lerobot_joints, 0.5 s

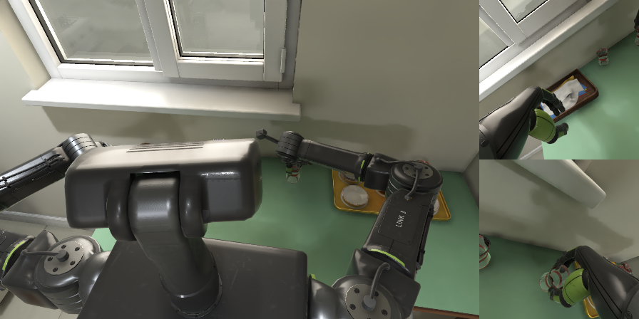R joints 85 30 -96 94 -133 80 -83, 575 -125 93, 3 6 -100, 90 -43 0, 37, tips 15 20 124, 24 71 125, 6 72 125, -10 43 56, -22 42 51. L joints 86 89 -84 130 71 -58 45, 409 318 180, 2 -12 -99, -100 5 -2, 21, tips 15 -29 124, 23 -65 126, 7 -65 125, -10 -40 66, -21 -39 60. Torso joints 381. Base. Camera -108 -97 819, 68 16 -71, 17 -98 -5
{"right_j1.pos": 84.9, "right_j2.pos": 29.6, "right_j3.pos": -96.3, "right_j4.pos": 93.5, "right_j5.pos": -132.8, "right_j6.pos": 80.2, "right_j7.pos": -82.7, "right_grip.pos": 38, "right_thumb_x.pos": 15.1, "right_thumb_y.pos": 19.7, "right_thumb_z.pos": 124.1, "right_index_x.pos": 23.7, "right_index_y.pos": 71.2, "right_index_z.pos": 125.3, "right_middle_x.pos": 6.4, "right_middle_y.pos": 71.7, "right_middle_z.pos": 124.8, "right_ring_x.pos": -10.0, "right_ring_y.pos": 42.5, "right_ring_z.pos": 56.0, "right_little_x.pos": -21.8, "right_little_y.pos": 41.7, "right_little_z.pos": 51.1, "left_j1.pos": 86.2, "left_j2.pos": 89.0, "left_j3.pos": -83.7, "left_j4.pos": 129.6, "left_j5.pos": 71.0, "left_j6.pos": -58.4, "left_j7.pos": 45.3, "left_grip.pos": 22, "left_thumb_x.pos": 15.1, "left_thumb_y.pos": -28.8, "left_thumb_z.pos": 124.2, "left_index_x.pos": 23.5, "left_index_y.pos": -64.8, "left_index_z.pos": 125.6, "left_middle_x.pos": 6.7, "left_middle_y.pos": -64.5, "left_middle_z.pos": 125.2, "left_ring_x.pos": -9.9, "left_ring_y.pos": -40.0, "left_ring_z.pos": 66.2, "left_little_x.pos": -21.4, "left_little_y.pos": -39.1, "left_little_z.pos": 59.6, "t1.pos": 381.3, "forward.pos": 0.0, "left.pos": 0.0, "turn_left.pos": 0.0}

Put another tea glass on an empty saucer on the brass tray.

{"right_j1.pos": 86.5, "right_j2.pos": 45.9, "right_j3.pos": -96.2, "right_j4.pos": 105.8, "right_j5.pos": -132.1, "right_j6.pos": 79.8, "right_j7.pos": -84.4, "right_grip.pos": 23, "right_thumb_x.pos": 16.1, "right_thumb_y.pos": 30.6, "right_thumb_z.pos": 122.2, "right_index_x.pos": 23.0, "right_index_y.pos": 65.6, "right_index_z.pos": 124.3, "right_middle_x.pos": 6.4, "right_middle_y.pos": 66.9, "right_middle_z.pos": 123.3, "right_ring_x.pos": -10.3, "right_ring_y.pos": 43.1, "right_ring_z.pos": 55.3, "right_little_x.pos": -21.2, "right_little_y.pos": 41.0, "right_little_z.pos": 51.1, "left_j1.pos": 86.2, "left_j2.pos": 89.1, "left_j3.pos": -83.7, "left_j4.pos": 129.5, "left_j5.pos": 71.0, "left_j6.pos": -58.3, "left_j7.pos": 45.2, "left_grip.pos": 21, "left_thumb_x.pos": 15.0, "left_thumb_y.pos": -28.2, "left_thumb_z.pos": 124.3, "left_index_x.pos": 23.2, "left_index_y.pos": -65.4, "left_index_z.pos": 125.7, "left_middle_x.pos": 6.8, "left_middle_y.pos": -64.6, "left_middle_z.pos": 125.5, "left_ring_x.pos": -9.9, "left_ring_y.pos": -39.9, "left_ring_z.pos": 66.2, "left_little_x.pos": -21.0, "left_little_y.pos": -39.1, "left_little_z.pos": 59.4, "t1.pos": 381.4, "forward.pos": 0.0, "left.pos": 0.2, "turn_left.pos": 0.0}
